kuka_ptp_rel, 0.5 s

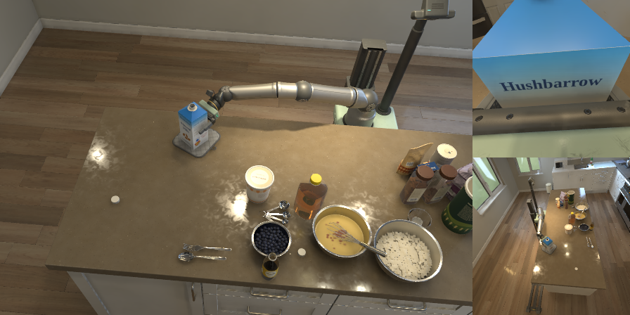R joints 70 67 -31 38 108 47 90, 329 -849 1036, 73 -63 -25, -66 -75 0, 110. Torso joints 450. Base. Camera 1624 -594 2459, -62 -2 -79, -7 100 3

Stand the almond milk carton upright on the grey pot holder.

PTP_REL {A1 -1.04, A2 -7.73, A3 1.36, A4 14.18, A5 2.06, A6 3.15, A7 -8.48}
